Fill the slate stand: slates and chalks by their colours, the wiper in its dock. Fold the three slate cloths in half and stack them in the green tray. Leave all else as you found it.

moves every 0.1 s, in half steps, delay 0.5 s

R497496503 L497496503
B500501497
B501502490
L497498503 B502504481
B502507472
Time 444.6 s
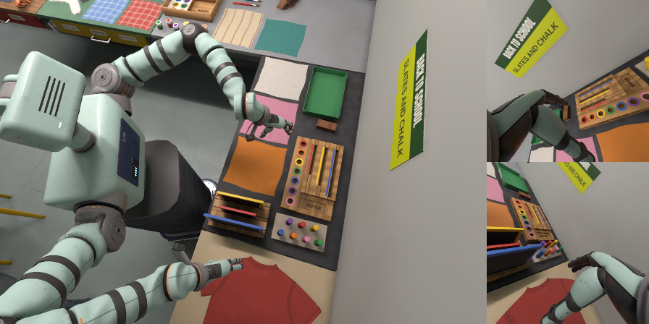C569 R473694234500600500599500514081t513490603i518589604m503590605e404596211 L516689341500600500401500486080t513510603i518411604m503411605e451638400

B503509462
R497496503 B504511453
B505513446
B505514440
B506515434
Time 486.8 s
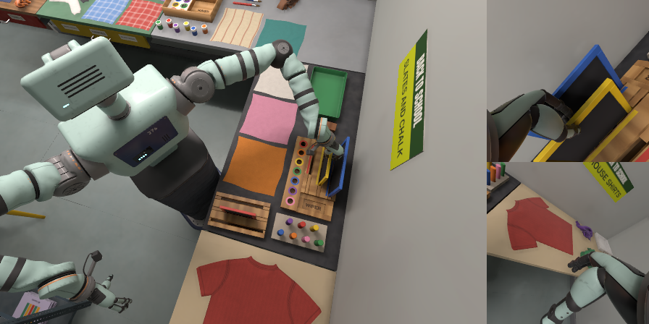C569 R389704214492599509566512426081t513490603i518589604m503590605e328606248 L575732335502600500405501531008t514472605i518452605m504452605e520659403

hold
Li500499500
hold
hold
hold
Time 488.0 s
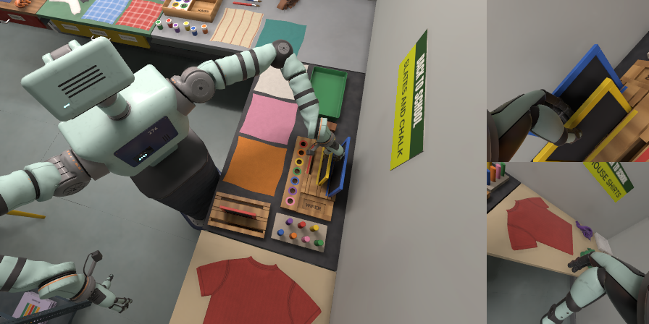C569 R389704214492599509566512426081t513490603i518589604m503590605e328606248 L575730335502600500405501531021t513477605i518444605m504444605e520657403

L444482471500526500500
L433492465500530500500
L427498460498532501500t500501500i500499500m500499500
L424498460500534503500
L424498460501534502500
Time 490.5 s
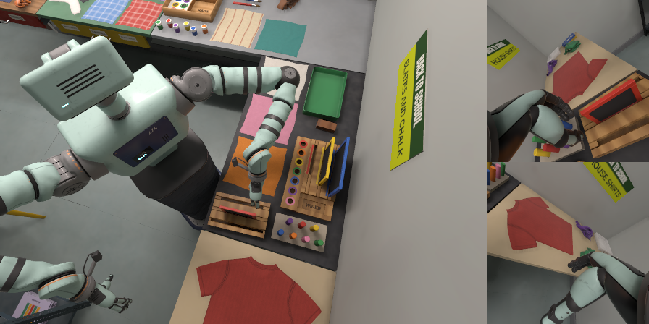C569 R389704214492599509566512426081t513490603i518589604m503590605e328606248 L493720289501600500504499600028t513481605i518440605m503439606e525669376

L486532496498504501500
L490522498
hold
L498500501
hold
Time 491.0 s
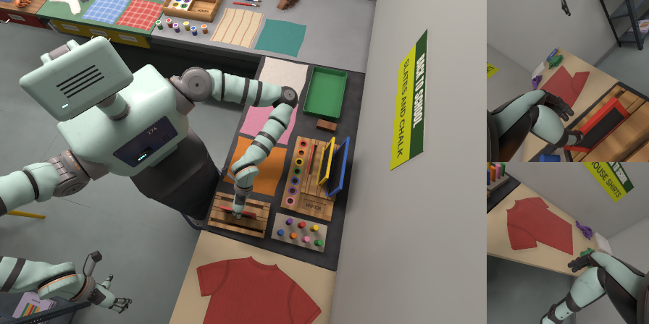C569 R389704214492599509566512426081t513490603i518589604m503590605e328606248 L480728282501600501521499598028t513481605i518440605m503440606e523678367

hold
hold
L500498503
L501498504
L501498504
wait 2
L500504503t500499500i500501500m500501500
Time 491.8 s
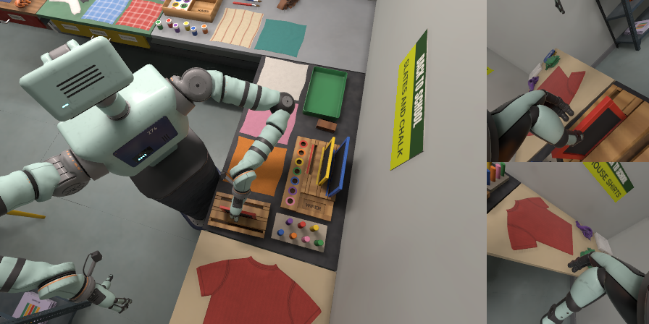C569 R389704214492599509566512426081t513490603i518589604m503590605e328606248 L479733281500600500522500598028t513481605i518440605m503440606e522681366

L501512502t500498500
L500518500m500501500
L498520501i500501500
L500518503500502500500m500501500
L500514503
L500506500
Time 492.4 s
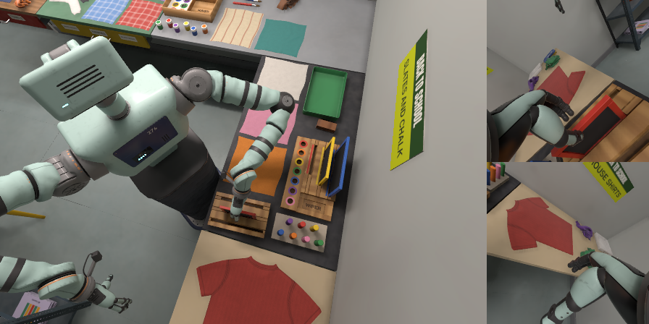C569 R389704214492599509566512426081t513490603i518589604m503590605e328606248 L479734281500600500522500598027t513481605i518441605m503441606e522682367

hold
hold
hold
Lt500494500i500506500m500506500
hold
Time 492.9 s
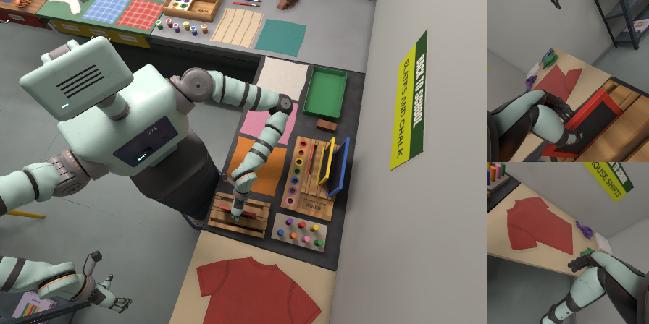C569 R389704214492599509566512426081t513490603i518589604m503590605e328606248 L479739281500600500523500597024t513479605i518442605m503442606e521685367

Lt500494500i500506500m500506500
Lt499494500i500506500m500506500
Lt499494500i500506500m500506500
Lt500494500i500506500m500506500
Lt500499499i500505499m500501499
L500498503t501490497i499505498m500503498
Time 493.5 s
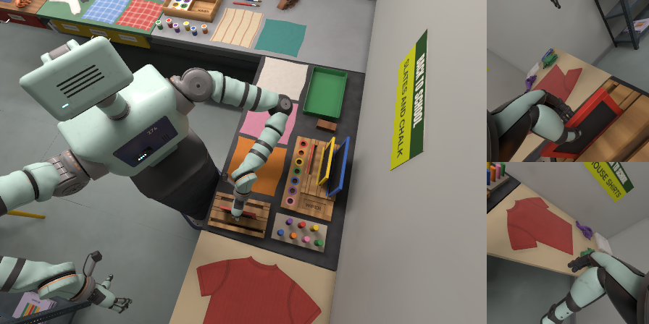C569 R389704214492599509566512426081t513490603i518589604m503590605e328606248 L479739281500600500523500597014t513474605i518447606m503448606e521685367

Lt502482493i499509496m500505497
Lt503476490i499512494m500507496
Lt502478491
Li499514494m501508496
Lm501508497
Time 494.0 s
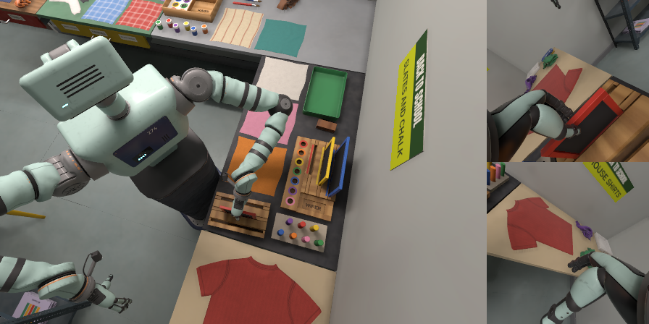C569 R389704214492599509566512426081t513490603i518589604m503590605e328606248 L479739281500600500523500597007t513472605i518453606m503452606e521685367

hold
hold
L498488501
L498478501499500498500
L500472503
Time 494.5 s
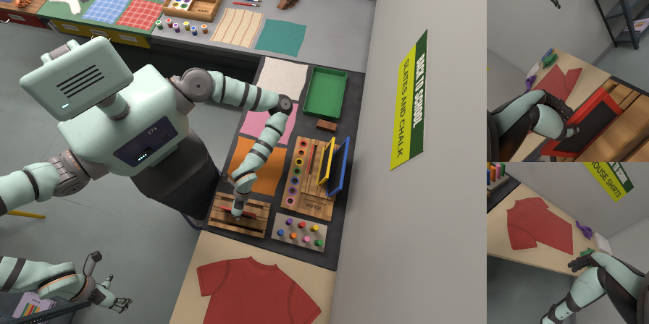C569 R389704214492599509566512426081t513490603i518589604m503590605e328606248 L479739281500600500523500597004t513470605i520453605m504452605e521685367

L498470504
L497468503
L498466501
L498458501
L501450504500498500500
L511448509500494500500
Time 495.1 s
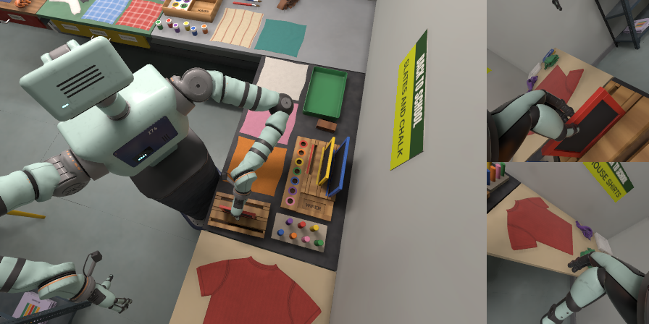C569 R389704214492599509566512426081t513490603i518589604m503590605e328606248 L479735281500600500523500597004t513470605i520453605m504452606e522682367

L524452519500488500500
L539470530500480500500
L551486541500474500500
L559496547500472500500t503478491
R500496503 L560496546500470500500
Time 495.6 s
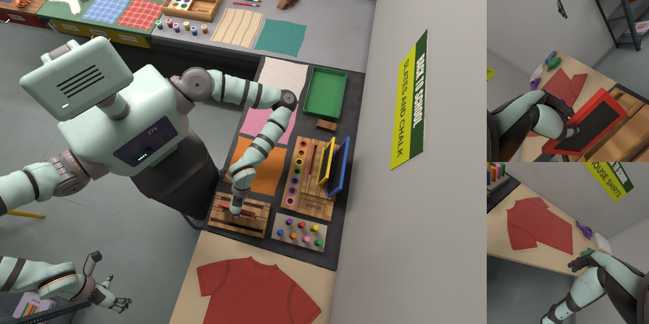C569 R389704214492599509566512426081t513490603i518589604m503590605e328606248 L479724281501600500522500598004t513470605i520453605m504452606e524674367

L560498546500470500500
L559498544500470500500
L559498547502470499500
L560496546502470499500
L559496544500468500500
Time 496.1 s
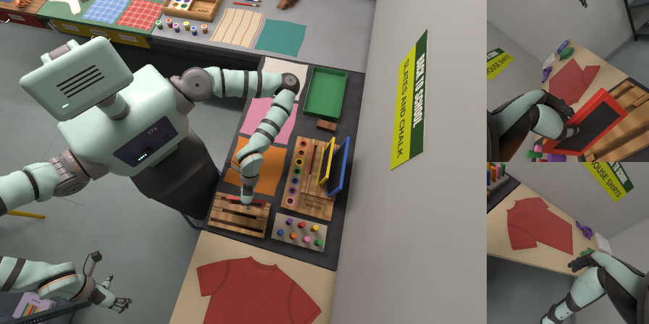C569 R389704214492599509566512426081t513490603i518589604m503590605e328606248 L492719291500600499500501600004t513470605i520453605m504452606e525667382

L560496546500468500500
L559496547500470500500
L557498546502470499500
L559496544502470499500
L560496546500470500500
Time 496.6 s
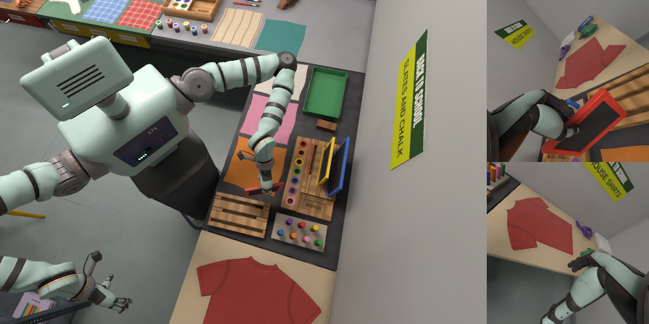C569 R389704214492599509566512426081t513490603i518589604m503590605e328606248 L509719303500600500471500596004t513470605i520453605m504452606e522659397

L560496546499470498500
L559496544500470497500
L557496546502470499500
L560496546500468500500
L559496544500468500500t504478491i496514494m500509496
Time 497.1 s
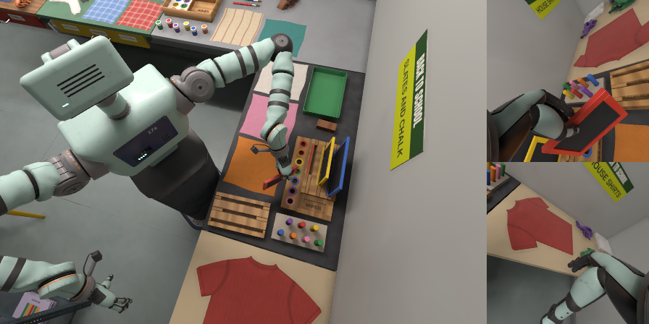C569 R389704214492599509566512426081t513490603i518589604m503590605e328606248 L526719316500600500444500583004t513470605i520453605m504452606e518651406

L557496546500470500500
L557496546502470499500
L557496546502470499500i499514494m501507496
L556496544499470498500
L552500540499472498500
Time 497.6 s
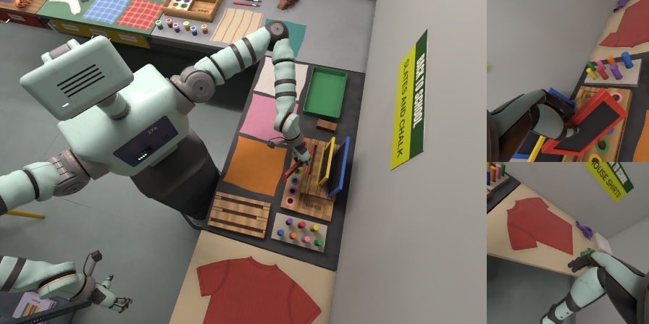C569 R389704214492599509566512426081t513490603i518589604m503590605e328606248 L543719328500600500422500563004t513470605i520453605m504452606e514646411

L539514530502480499500
L524526519502488499500
L512530511t501478490i500514494m500505497
L501530504500498500500
L497526503
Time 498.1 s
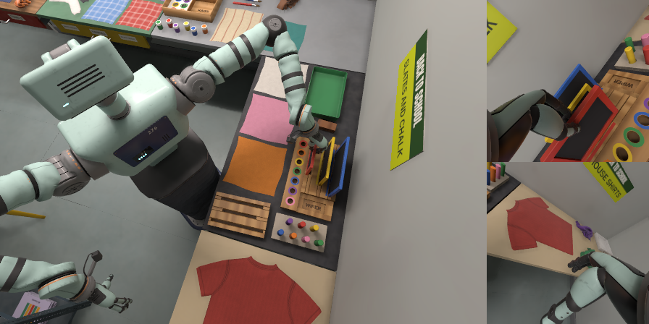C569 R389704214492599509566512426081t513490603i518589604m503590605e328606248 L560719340500600499408500538004t515470605i517452605m504454605e513644412

L496520501t500479491
L497510500
hold
hold
hold
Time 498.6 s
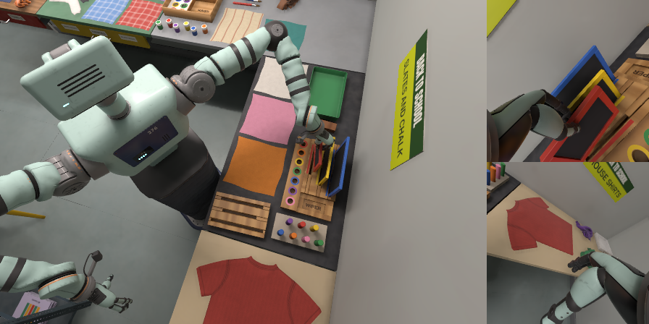C569 R389704214492599509566512426081t513490603i518589604m503590605e328606248 L565727344500600500405500530004t515469605i517452606m504453605e515649411

hold
hold
L496494498
hold
hold
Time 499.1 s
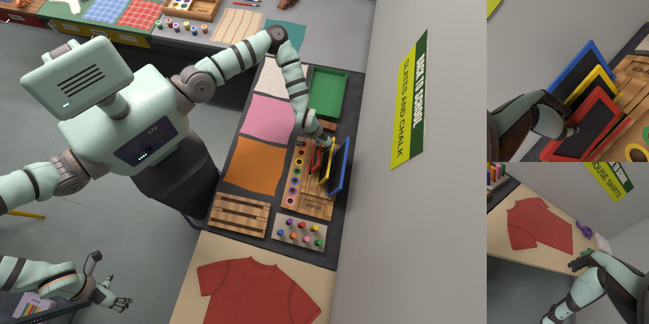C569 R389704214492599509566512426081t513490603i518589604m503590605e328606248 L565730344500600500405500530004t514469604i517452606m504453605e515651411

hold
L498498501499502498500
L498500501497506497500
L498502504496508498500t500480491
L497504505496510498500
L498504504496508498500
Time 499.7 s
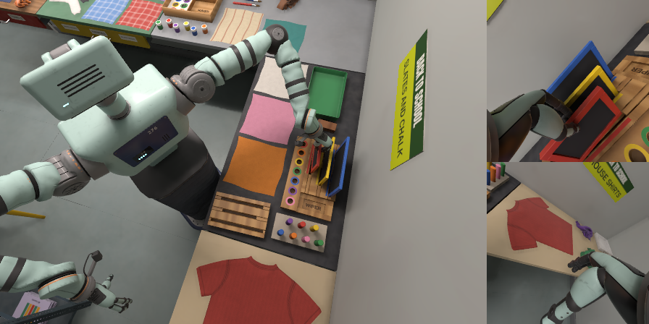C569 R389704214492599509566512426081t513490603i518589604m503590605e328606248 L565730343500600500405500530004t514469604i517452606m504453605e515651411

L498502501496506498500
hold
hold
L498496501
hold
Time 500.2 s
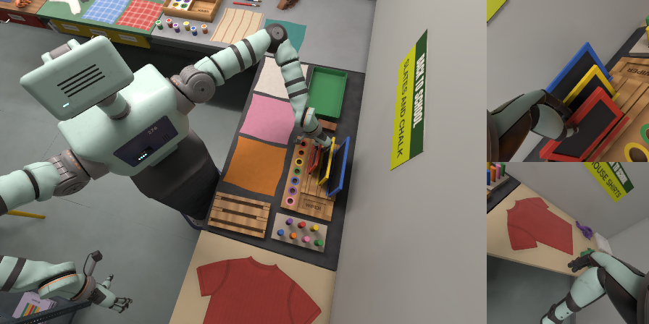C569 R389704214492599509566512426081t513490603i518589604m503590605e328606248 L565731344502600497407503537004t513469604i517452606m503452605e514650412

hold
L497496500500498500500
L497498500500494497500
L497498500500494497500
L497498503499494498500
L497498503499494498500
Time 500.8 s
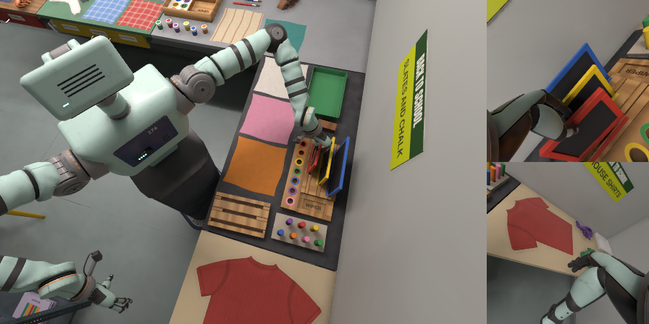C569 R389704214492599509566512426081t513490603i518589604m503590605e328606248 L565732344502600496408504538004t512469604i517452606m503452605e514650412

L497500500e503500495
L497504500500498500500
L498504501
hold
L497498500
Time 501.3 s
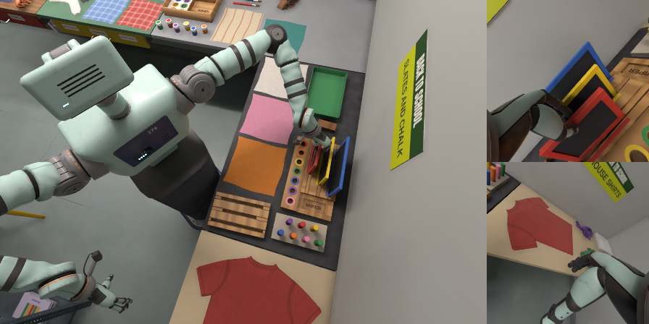C569 R389704214492599509566512426081t513490603i518589604m503590605e328606248 L565732344504600495406505534004t512469604i517452605m503452605e514651412

hold
hold
L498502501
L498510501
L498516501
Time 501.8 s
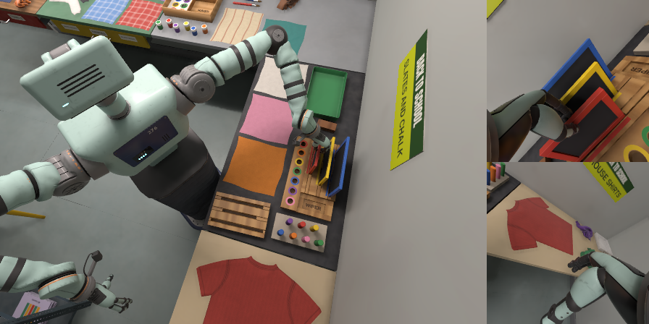C569 R389704214492599509566512426081t513490603i518589604m503590605e328606248 L565734344504600495405505532004t512469604i517452605m503452605e515652411

L498516501
L497514500
L497512500
L498506501
hold
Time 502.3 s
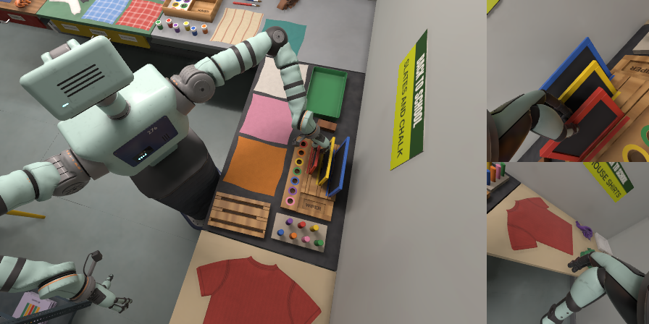C569 R389704214492599509566512426081t513490603i518589604m503590605e328606248 L565736344504600495405505532004t512469604i517452606m503452605e515654411

hold
hold
Lt500485494i500511495m500505498
Lt500495499i500504499m500502500
Lt500501500i500499500m500499500
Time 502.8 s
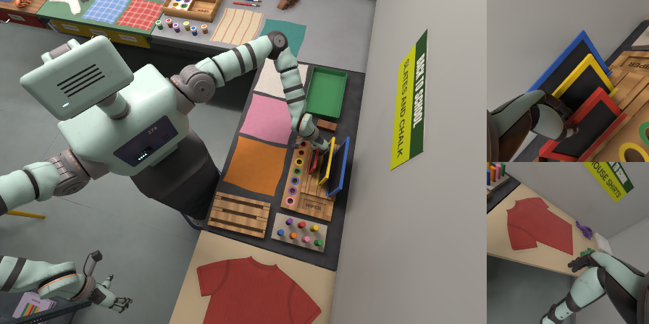C569 R389704214492599509566512426081t513490603i518589604m503590605e328606248 L565740344504600495406505532004t512469604i517452605m503452605e516656411

Lt500501500i499498500m500499500
Lt500501500i499498500m500498500
Lt500502500i500498500m500497500
Lt500505500i500494500m500494500
Lt500507500i500494500m500494500
Li500495500
Lt500503500
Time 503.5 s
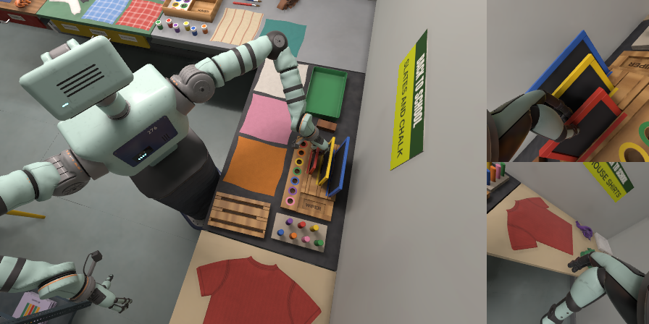C569 R389704214492599509566512426081t513490603i518589604m503590605e328606248 L565740344504600495406505532008t512471605i517450606m503451605e516657410

hold
hold
hold
hold
L496486501
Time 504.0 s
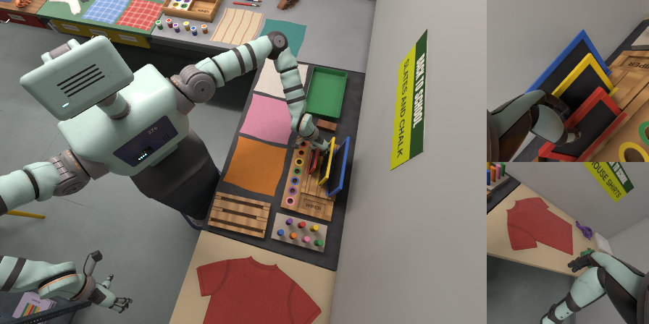C569 R389704214492599509566512426081t513490603i518589604m503590605e328606248 L565740344504600495406505532021t512478605i517444606m503444605e516657411

L496476501503500500500
L498466501
L498458501503498503500
L497454500504500505500
L497454497t501501500i500499500m500499500
L494454484504502502500
L488458468503506503500t500502500m500498500
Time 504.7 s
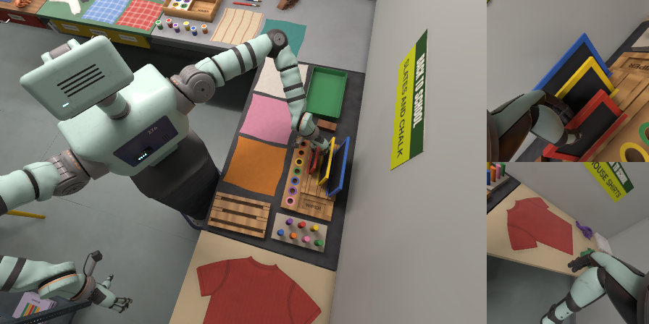C569 R389704214492599509566512426081t513490603i518589604m503590605e328606248 L565736344504600497405505532022t512478605i517443606m503444606e515654411

L482470445501510502500i500499500
L479484426501512502500t500502500i500498500m500498500
L479492420500514500500
L477494420500514500500m500498500
L477492420500514500500t500502500i500498500
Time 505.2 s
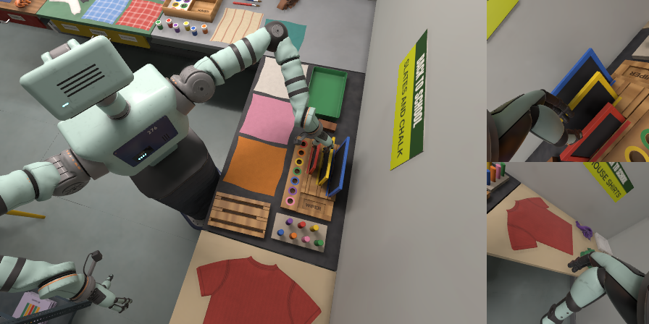C569 R389704214492599509566512426081t513490603i518589604m503590605e328606248 L563724340501600500406501534024t513479605i517442606m503443606e515648410

L477492420499514498500m500498500
L477494420499514498500t500502500i500498500e519528445
L477494420500514500500t500502500
L477492420500514500500t500502500i500498500m500498500
L477492420499514498500t500502500
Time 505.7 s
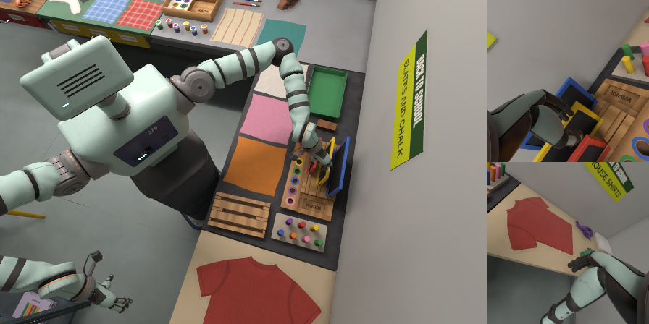C569 R389704214492599509566512426081t513490603i518589604m503590605e328606248 L558722318500600501411500546028t513481605i517440606m503440606e521658400

L475494421497514500500t500502500i500498500m500498500
L475492421498514501500
L476492423500512500500t500502500i500498500m500498500
L479494426499512498500
L482494436499512498500t500502500
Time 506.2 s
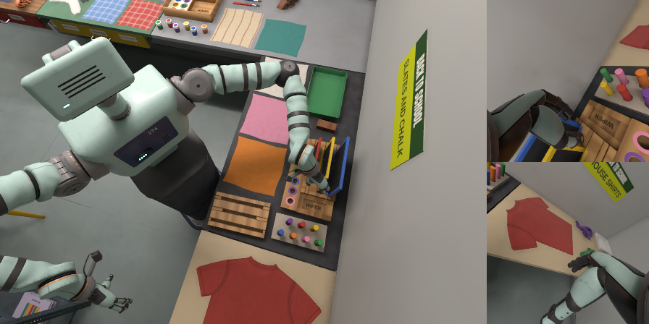C569 R389704214492599509566512426081t513490603i518589604m503590605e328606248 L552721296501600501418500557033t512483605i517438606m503438606e525666383

L484494448499510498500i500499500m500499500
L487494464499506498500
L492494478499504498500
L495496491
hold
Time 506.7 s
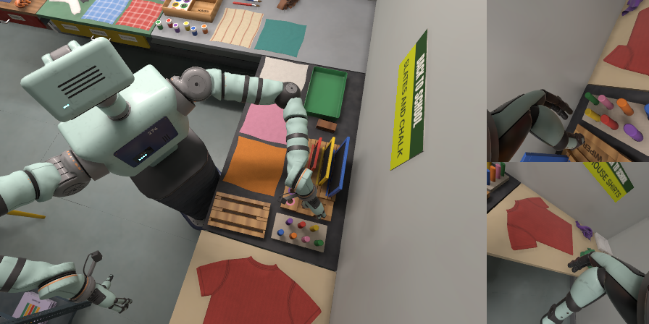C569 R389704214492599509566512426081t513490603i518589604m503590605e328606248 L546720275500600501426499567038t512486605i517435606m503435606e525670365

hold
hold
hold
L500498503
L501498504
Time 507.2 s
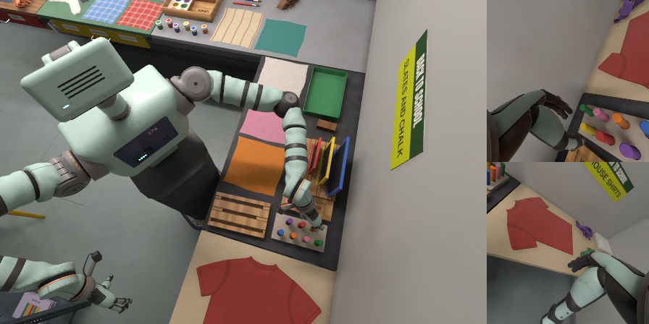C569 R389704214492599509566512426081t513490603i518589604m503590605e328606248 L544719269501600500428500570039t512486605i517435606m503435606e524671359

hold
L500498503
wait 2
R498502501 L498502501
R498516501e494526492 L498516501e499528498
R498532501e492544494 L498534501e502554499
R500546503503500500500e494556492 L498548501501500502500e503568497
R501550502e492560488 L500552500e502570499
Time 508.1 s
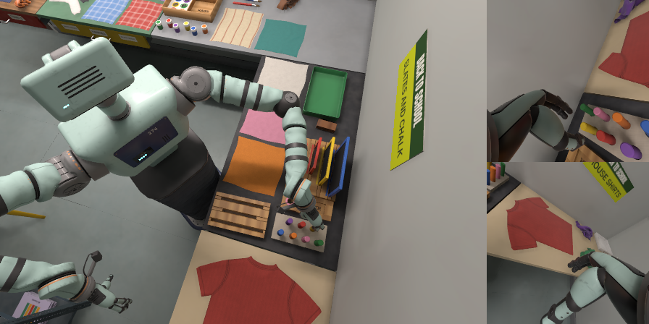C569 R389704214492599509566512426081t513490603i518589604m503590605e328606248 L544720269501600500428500569039t512486605i517435606m503435606e524671360

R501544502e495552491 L500544500e503562500
R500538503e502542496 L498536501e504556499
R498534504e504538499 L498534504e506556500
R498530504e507530505 L498528504e506552500
R497518503497500500500e514514514 L500516503e507544499
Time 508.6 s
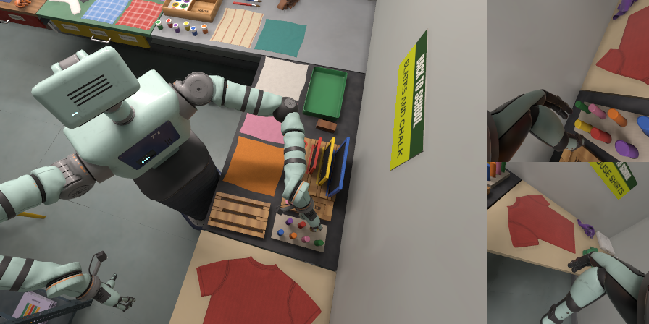C569 R389713214492599510566513426081t513490603i518589604m503590605e326619245 L544729269500600501428499569039t512486605i517435606m503435606e525685360

R497502503e509502511 L498500501499500498500e504526499
hold
hold
hold
hold
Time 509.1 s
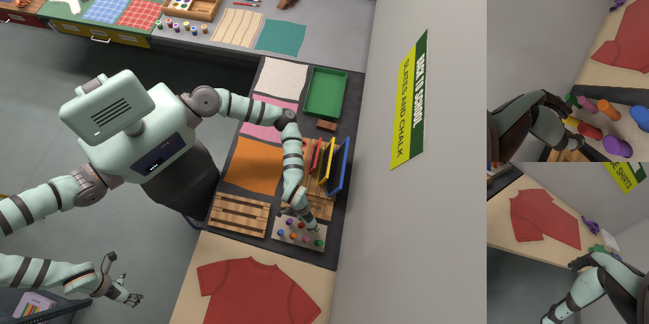C569 R389724214492599510566513426081t513490603i518589604m503590605e327627247 L544740269500600501428499569039t512486605i517435606m503435606e526700360

L501508502
L501514502t501499500i500501500m500501500
R500498503 L500518503498500501500
L497520503
L498522501t500499500i500501500m500501500
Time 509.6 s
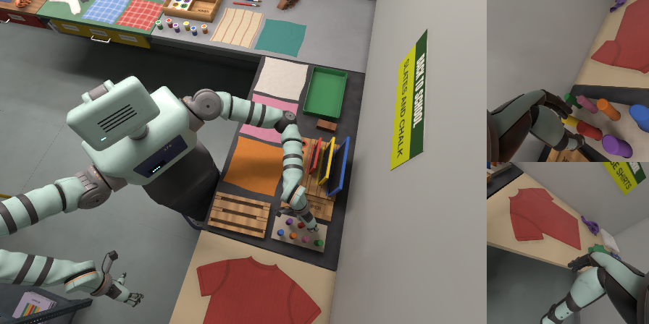C569 R389724214492599509566512426081t513490603i518589604m503590605e327627248 L544739269501600500428500569039t512486605i517435606m503435606e526700360

L500522503501502502500i500502500
L500518503t500499500i500501500
L498512501
L498506501
hold
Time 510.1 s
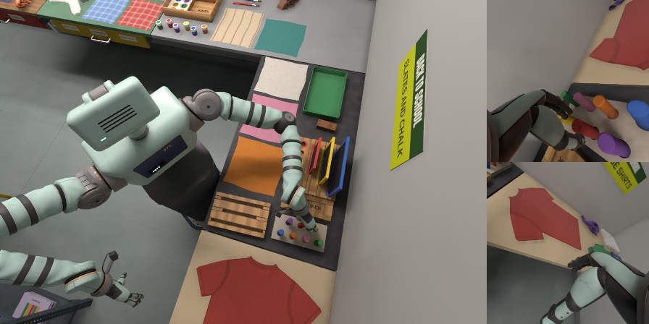C569 R389724214492599509566512426081t513490603i518589604m503590605e327627247 L544744269500600500428500570037t513486605i517436606m503436606e525703360

hold
hold
Lt500495500i500506500m500506500
hold
Lt500495500i500507500m500506500
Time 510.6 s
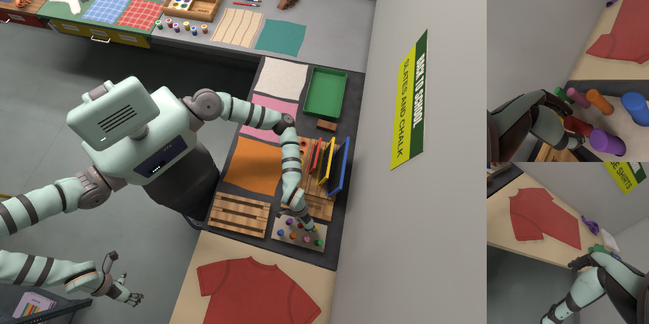C569 R389724214492599509566512426081t513490603i518589604m503590605e327627247 L544749269500600501429499570036t513485605i517437606m503436606e525705360

Lt500495500i500507500m500506500
Lt500496500i500507500m500506500
Lt500495500i500507500m500506500
Lt500498500i500503500m500506500
Lt500500499m500506499
Li500501499
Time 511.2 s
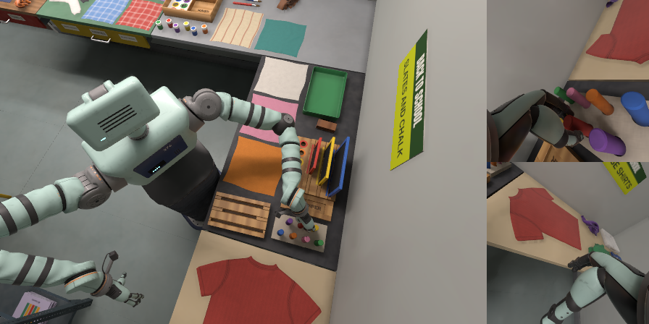C569 R389724214492599509566512426081t513490603i518589604m503590605e327627247 L544749269500600500429499570023t513480605i517444606m503443606e525705360

Lt500493498i500506498m500501499
Lt501487498i500508498m501501499
hold
Lt501489498
Lm500503499
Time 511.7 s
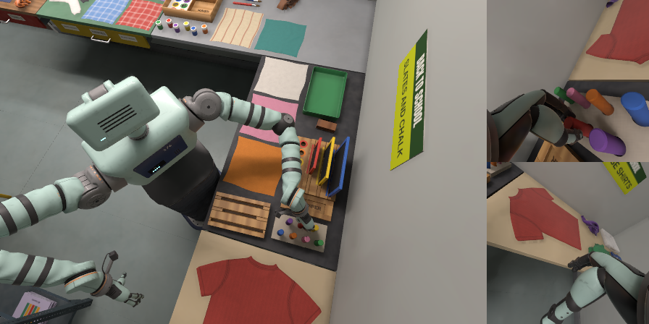C569 R389724214492599509566512426081t513490603i518589604m503590605e327627247 L544749269500600500429499570017t513480605i517448606m503451606e525705360

Li499509497m500504498
hold
hold
L500488503t501489497
L500478503
L500472503
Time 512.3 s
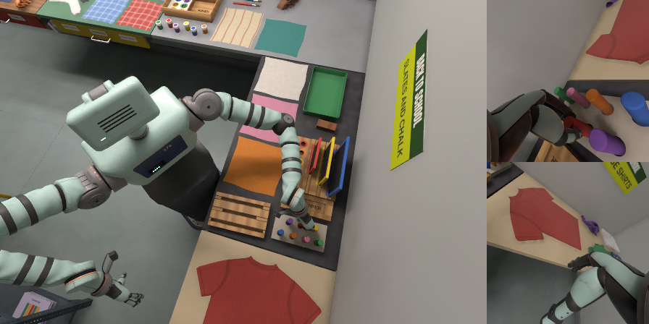C569 R389724214492599509566512426081t513490603i518589604m503590605e327627247 L544749269500600500429499570015t513477605i518449606m504449606e525705360

L500468503
L500458503t501488497
L498448501i499509497
L498440501
L498436504i500510497
L498436513498498501500
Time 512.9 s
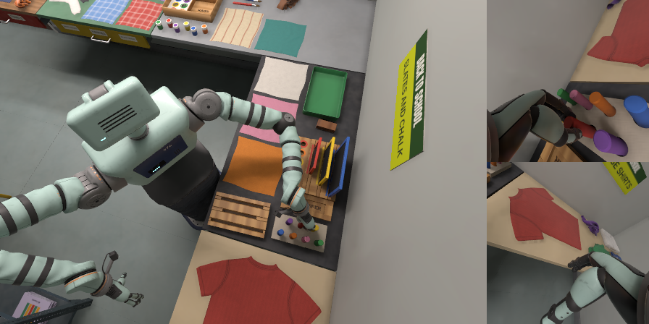C569 R389724214492599509566512426081t513490603i518589604m503590605e327627247 L544744269500600500429499570015t513477605i518449606m504450605e526702360

L494444526500496500500t501487497
L487466553500492500500
L483488575500488500500
L480496585500486500500
L483498588501486502500
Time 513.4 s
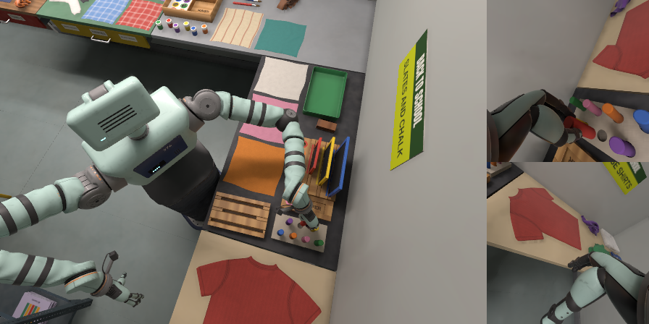C569 R389724214492599509566512426081t513490603i518589604m503590605e327627247 L544730270500600500429500570015t513477605i518449606m504450605e528695361

L487498587501488502500
L492500586501488502500
L497500586501486502500t503487497
L504500588501486502500
L513500586501486502500
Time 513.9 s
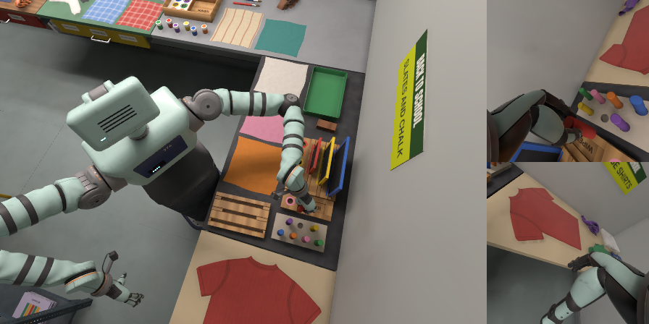C569 R389724214492599509566512426081t513490603i518589604m503590605e327627247 L541724287500600499422501563015t513477605i519450606m504450605e529688378

L517500585500488500500
L520498585500488500500
L523498586503488500500t501488497m500503499
L524498584503488500500
L522498581500488500500
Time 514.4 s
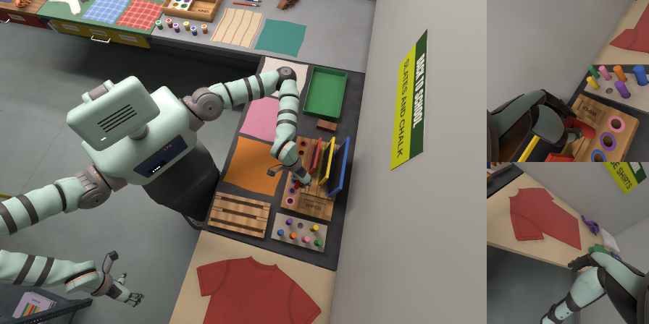C569 R389724214492599509566512426081t513490603i518589604m503590605e327627247 L540724310500600499415500553015t514477605i519449606m504450605e523675400

L520498583500488500500
L522498584500488500500
L523498583500488500500
L523500583501488502500
L521508577501488502500
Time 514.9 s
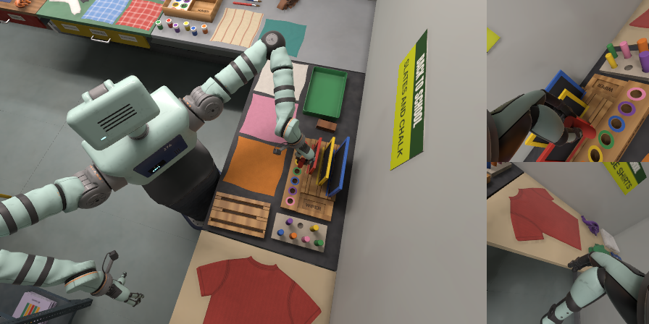C569 R389724214492599509566512426081t513490603i518589604m503590605e327627247 L547725333500600500409500542015t514477605i519449606m503450605e509646410

L517518567502490499500
L511530543502494499500
L503540521
L501542510500498500500
L500540503t502491497i498508497m500502499
